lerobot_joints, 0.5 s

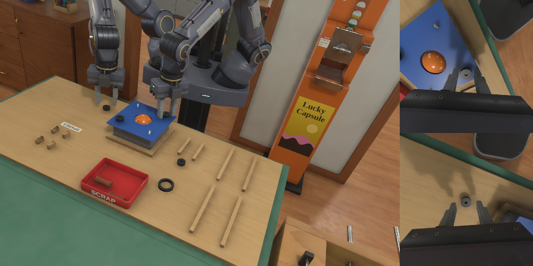R joints 35 35 39 108 -53 56 20, 438 -258 52, 0 0 -100, -24 97 0, 43. L joints -46 53 -23 82 1 57 72, 480 -38 93, 0 0 -100, -69 73 0, 33. Torso joints 538. Base. Camera 1283 116 634, -81 -3 -59, -17 97 18
{"right_j1.pos": 35.3, "right_j2.pos": 35.3, "right_j3.pos": 39.1, "right_j4.pos": 108.0, "right_j5.pos": -52.5, "right_j6.pos": 56.2, "right_j7.pos": 19.9, "right_grip.pos": 39, "left_j1.pos": -45.9, "left_j2.pos": 53.1, "left_j3.pos": -23.3, "left_j4.pos": 82.3, "left_j5.pos": 1.1, "left_j6.pos": 57.2, "left_j7.pos": 72.3, "left_grip.pos": 30, "t1.pos": 537.5, "forward.pos": 0.0, "left.pos": 0.0, "turn_left.pos": 0.0}

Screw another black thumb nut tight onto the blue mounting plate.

{"right_j1.pos": 35.3, "right_j2.pos": 35.3, "right_j3.pos": 39.1, "right_j4.pos": 108.0, "right_j5.pos": -52.5, "right_j6.pos": 56.2, "right_j7.pos": 19.9, "right_grip.pos": 39, "left_j1.pos": -54.9, "left_j2.pos": 57.8, "left_j3.pos": -39.2, "left_j4.pos": 82.1, "left_j5.pos": 17.2, "left_j6.pos": 58.9, "left_j7.pos": 128.2, "left_grip.pos": 30, "t1.pos": 537.5, "forward.pos": 0.0, "left.pos": 0.0, "turn_left.pos": 0.0}
